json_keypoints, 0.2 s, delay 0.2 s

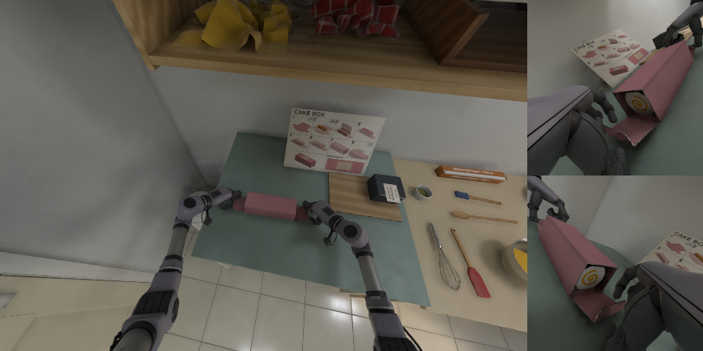R 518 -202 21, 26 28 -92, 83 42 36, 22, tips 16 21 109, 23 72 110, 5 44 74, -11 40 66, -27 38 60. L 575 137 23, 16 -36 -92, -65 66 -37, 22, tips 15 -21 108, 23 -72 109, 5 -44 74, -11 -40 66, -27 -37 60. Base. Head 0 57. Camera 230 0 786, 54 0 -84, 0 -100 0
{"right": {"points": [487.0, -236.1, 131.6, 500.9, -211.1, 13.1, 535.8, -193.5, 28.4], "thumb": [15.8, 20.8, 108.7], "index": [23.2, 71.8, 109.7], "middle": [5.0, 43.7, 74.2], "ring": [-11.3, 40.0, 66.0], "little": [-27.0, 37.6, 59.7]}, "left": {"points": [556.3, 179.9, 133.2, 561.3, 151.3, 14.8, 588.9, 123.3, 30.3], "thumb": [15.4, -20.7, 108.5], "index": [23.2, -72.4, 109.4], "middle": [5.0, -43.5, 74.1], "ring": [-11.3, -39.8, 66.2], "little": [-27.0, -37.4, 59.6]}, "base": [0.0, 0.0, 0.000], "head": [-0.001, 0.999]}

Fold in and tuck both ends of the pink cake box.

{"right": {"points": [482.0, -234.5, 125.8, 500.3, -207.2, 8.2, 538.9, -192.2, 26.4], "thumb": [15.8, 18.2, 108.6], "index": [23.7, 75.0, 109.7], "middle": [5.0, 43.7, 74.3], "ring": [-11.3, 40.1, 66.6], "little": [-27.1, 37.6, 59.8]}, "left": {"points": [553.0, 182.4, 127.0, 561.5, 150.1, 9.4, 593.3, 122.8, 28.2], "thumb": [15.4, -17.5, 108.5], "index": [23.2, -75.0, 109.4], "middle": [5.0, -43.8, 73.6], "ring": [-11.5, -39.9, 65.8], "little": [-27.3, -37.3, 59.7]}, "base": [-0.1, 0.0, 0.000], "head": [-0.002, 1.001]}
